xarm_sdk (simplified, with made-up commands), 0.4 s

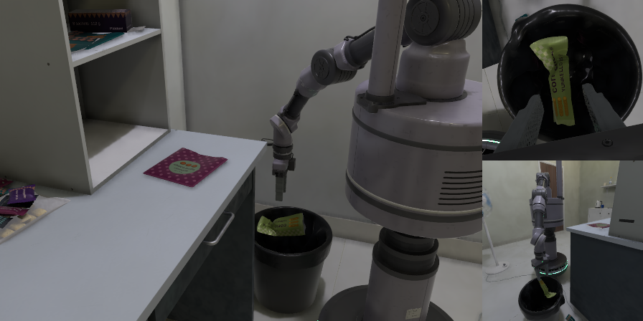R 499 198 455, 0 0 -100, 91 -42 0, 52. Camera -881 588 1282, 88 -16 -44, -18 -98 0
arm.set_servo_cartesian([499.2, 198.3, 455.0, -179.9, 0.0, 64.9])
arm.set_gripper_position(402)

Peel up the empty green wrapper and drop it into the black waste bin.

arm.set_servo_cartesian([499.1, 198.3, 455.0, -180.3, -0.2, 64.9])
arm.set_gripper_position(596)
